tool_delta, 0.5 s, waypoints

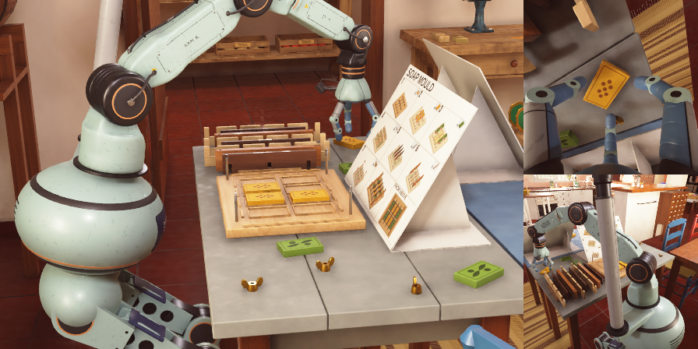R 224 589 2129, 0 100 1, 80 0 60, 77, tips 0 -47 146, 40 23 146, -40 23 146. Base. Camera 622, -1 31 95, 100 3 0

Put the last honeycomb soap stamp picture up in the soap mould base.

R500500515500500500490t500505500i496498500m504498500 B500500500
